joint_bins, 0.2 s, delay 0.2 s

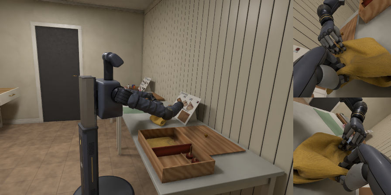R joints 65 25 -65 62 114 -56 -73, 642 -28 90, 15 36 -92, 4 93 37, 2, tips 14 29 123, 21 46 124, 4 47 126, -12 47 122, -28 49 109. L joints 73 33 -81 62 135 -54 -85, 642 88 91, 15 -37 -92, -3 93 -38, 4, tips 14 -33 125, 21 -53 126, 2 -51 126, -13 -47 122, -28 -49 109. Torso joints 661. Base. Camera -450 -1250 605, 55 81 -21, 83 -56 4

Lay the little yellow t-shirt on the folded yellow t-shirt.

129 133 128 137 126 130 133 0 128 128 128 128 128 128 128 128 128 128 128 128 128 128 128 129 132 129 136 126 131 132 0 128 128 128 128 128 128 128 128 128 128 128 128 128 128 128 128 128 128 128
